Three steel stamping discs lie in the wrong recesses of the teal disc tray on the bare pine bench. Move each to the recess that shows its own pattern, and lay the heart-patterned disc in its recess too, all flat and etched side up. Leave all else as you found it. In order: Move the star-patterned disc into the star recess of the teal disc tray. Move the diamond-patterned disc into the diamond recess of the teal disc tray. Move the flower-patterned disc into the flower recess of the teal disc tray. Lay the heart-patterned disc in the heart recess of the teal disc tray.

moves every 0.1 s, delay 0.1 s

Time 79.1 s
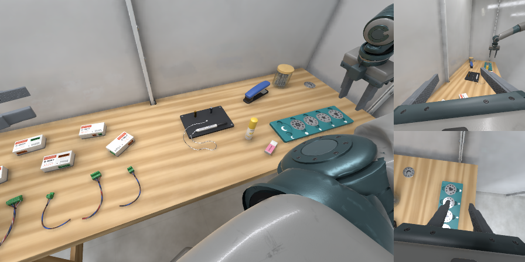C548 R635600370533594510530500405058e635499290 L403567333576511565566484426128e357598213

done
